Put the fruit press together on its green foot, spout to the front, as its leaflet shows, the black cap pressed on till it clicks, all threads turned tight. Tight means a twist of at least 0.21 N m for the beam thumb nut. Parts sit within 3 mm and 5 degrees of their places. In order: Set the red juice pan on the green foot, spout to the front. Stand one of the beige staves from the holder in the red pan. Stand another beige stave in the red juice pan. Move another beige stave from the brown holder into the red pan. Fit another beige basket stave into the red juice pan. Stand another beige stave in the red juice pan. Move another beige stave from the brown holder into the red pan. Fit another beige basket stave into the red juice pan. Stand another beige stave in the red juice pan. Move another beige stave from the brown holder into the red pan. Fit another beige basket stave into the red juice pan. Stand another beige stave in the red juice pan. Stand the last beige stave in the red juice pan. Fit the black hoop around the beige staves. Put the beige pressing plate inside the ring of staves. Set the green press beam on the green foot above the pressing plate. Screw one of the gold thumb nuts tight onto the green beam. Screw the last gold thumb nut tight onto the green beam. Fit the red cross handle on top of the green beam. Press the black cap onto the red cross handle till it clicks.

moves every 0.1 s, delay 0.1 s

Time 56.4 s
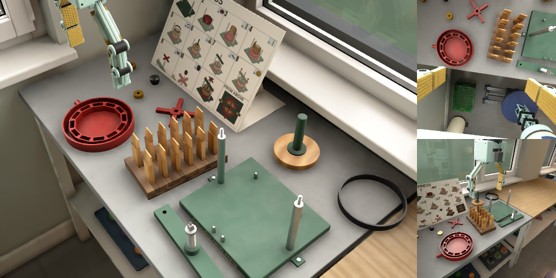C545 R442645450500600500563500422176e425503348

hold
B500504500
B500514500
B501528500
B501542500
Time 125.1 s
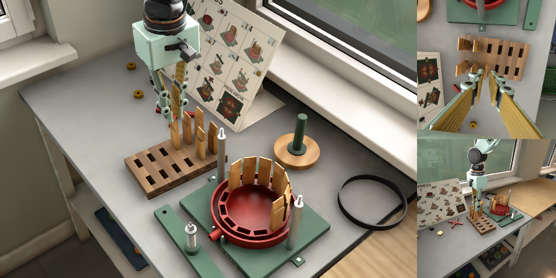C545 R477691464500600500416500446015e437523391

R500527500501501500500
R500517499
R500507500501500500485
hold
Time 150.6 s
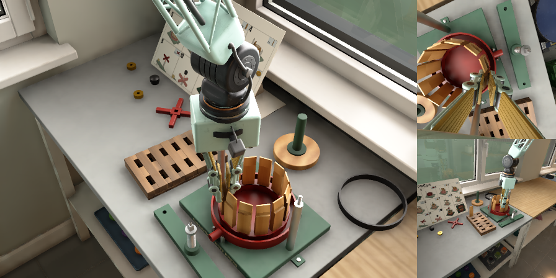C545 R507699410501600500401501486010e461515364

hold
hold
R500500500500500500510
R500500500500500500507
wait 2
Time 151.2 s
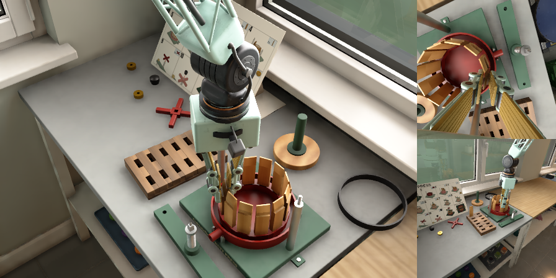C545 R507699409501600500401501486017e461515364

R500496500
R500486500
R500475500
R500467502
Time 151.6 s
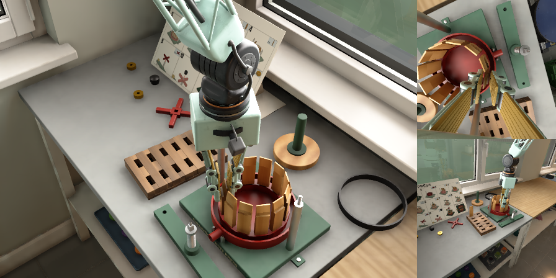C545 R507697409501600500401501486017e460513363

R498464507499499500500
R496462520499496501500
R493462533499494501500
R491463543500492501500
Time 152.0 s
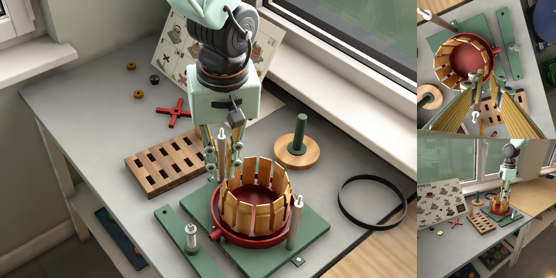C545 R506681413501600500401501484017e452506359

R489467550500490500500
R489476556500489500500
R487489559500489501500
R487503560500489501500
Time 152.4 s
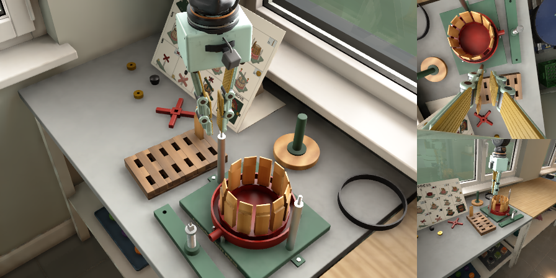C545 R501667433501600499404501470017e444505364

R488516559501489501500
R488528556502489500500
R489536549502490500500
R490539543502491500500
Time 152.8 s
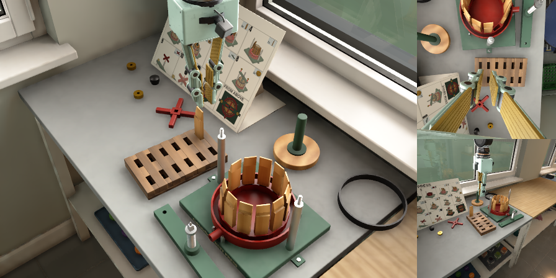C545 R496671458500600498410499456017e444516381

R493538534503493500500
R496531522503496500500
R497522511503498500500
hold
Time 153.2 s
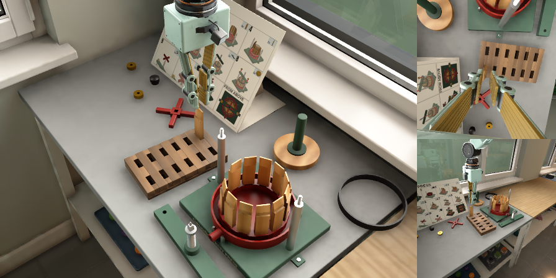C545 R493685471500600498415499447017e445530393

R500504501
hold
hold
hold
